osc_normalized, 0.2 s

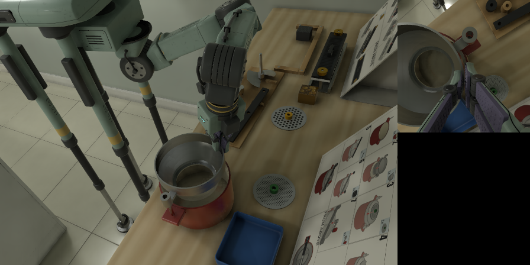R 576 -310 169, -18 11 -98, 70 71 -5, 3. Base. Camera 766 -774 728, -32 63 -71, 94 30 -16

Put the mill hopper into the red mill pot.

[0.000, 0.000, -0.100, 0.000, 0.000, 0.000, 1.00, 0.000, 0.000, 0.000]
